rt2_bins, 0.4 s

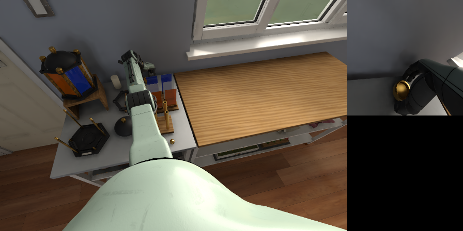R 900 29 765, 0 0 -100, 77 -64 0, 71, tips 20 11 149, 31 101 150, 8 101 150, -13 48 80. Base. Camera 101 -13 1429, 56 -10 -82, -18 -98 0

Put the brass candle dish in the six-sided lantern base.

0 128 128 127 128 128 128 112 128 132 128 128 124 128 128 124 128 128 128 128 128 128 128
